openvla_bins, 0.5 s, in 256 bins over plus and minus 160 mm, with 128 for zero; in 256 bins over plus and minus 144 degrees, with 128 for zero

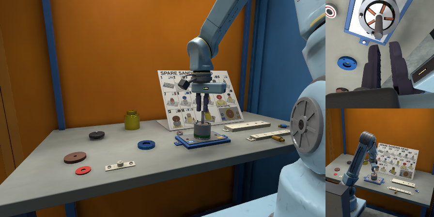R 131 -2 572, 1 98 19, 82 10 -56, 12. Camera 229, -1 -98 -18

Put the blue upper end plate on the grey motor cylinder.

81 141 117 128 123 127 184
